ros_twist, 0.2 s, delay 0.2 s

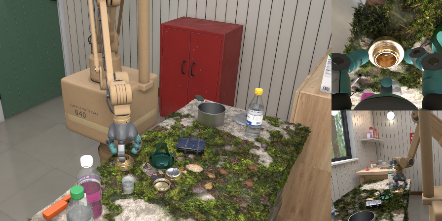R 398 399 862, 6 7 -100, -5 100 7, 64, tips 0 -43 120, 37 21 120, -37 21 120. Camera 1204 1071 1550, -76 -47 -45, -54 84 2

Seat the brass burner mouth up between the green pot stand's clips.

twist: {linear: {x: 0.001, y: 0.001, z: -0.039}, angular: {x: -0.03, y: 0.03, z: 0.00}}
gripper: {position: 0.064}
thumb: {thumb_x: 0.000, thumb_y: 0.000, thumb_z: 0.000}
index: {index_x: 0.000, index_y: 0.000, index_z: 0.000}
middle: {middle_x: 0.000, middle_y: 0.000, middle_z: 0.000}
